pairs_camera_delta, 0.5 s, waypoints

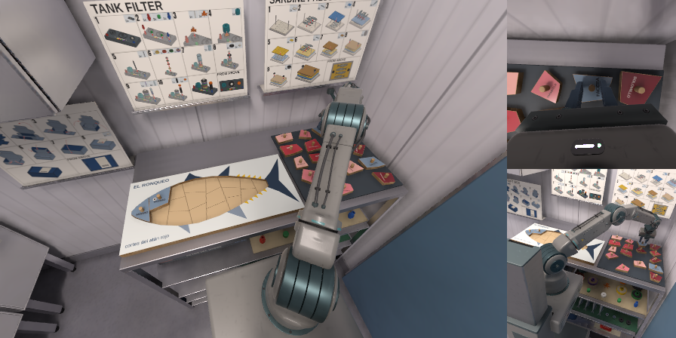R 343 -213 979, -14 36 92, 92 -29 25, 33. Base. Head -17 49. Camera 641, 0 -66 -75

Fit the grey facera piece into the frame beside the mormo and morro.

position x=+0 y=+4 z=+4 grip=-33 | base forward=+0 left=+0 turn_left=+0.0
